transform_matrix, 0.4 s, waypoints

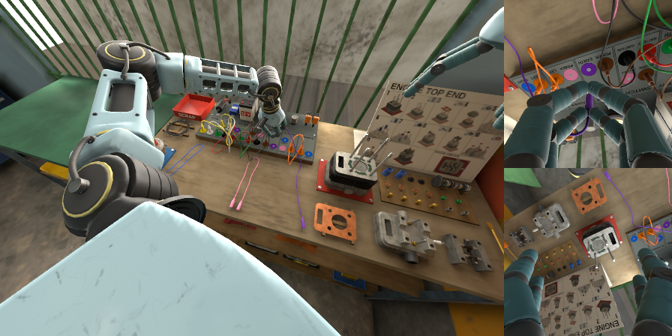R 548 -24 1226, 0 0 -100, 0 100 0, 112, tips 19 -66 131, 19 66 131, -19 66 131, -19 -66 131. L 533 332 949, 31 3 -95, -9 100 0, 0, tips 19 6 130, 19 -6 130, -19 -8 131, -19 9 131. Base. Head 43 54. Camera 108 52 1398, 43 40 -81, 68 -74 0
right matrix: -1.000 0.000 -0.001 0.548 0.000 1.000 -0.002 -0.024 0.001 -0.002 -1.000 1.226; gripper: 0.112; thumb: 0.019 -0.066 0.131; index: 0.019 0.066 0.131; middle: -0.019 0.066 0.131; ring: -0.019 -0.066 0.131
left matrix: -0.947 -0.094 0.308 0.533 -0.088 0.996 0.032 0.332 -0.309 0.003 -0.951 0.949; gripper: 0.000; thumb: 0.019 0.006 0.130; index: 0.019 -0.006 0.130; middle: -0.019 -0.008 0.131; ring: -0.019 0.009 0.131
base: 0.000 0.000 0.000
head: 0.744 0.938

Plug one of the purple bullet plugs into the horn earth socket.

right matrix: -1.000 0.000 -0.002 0.548 0.000 1.000 -0.003 -0.025 0.002 -0.003 -1.000 1.226
left matrix: -0.945 -0.094 0.312 0.531 -0.090 0.996 0.025 0.332 -0.313 -0.004 -0.950 0.927; thumb: 0.019 0.002 0.129; index: 0.019 0.001 0.127; middle: -0.019 -0.001 0.128; ring: -0.019 0.002 0.127
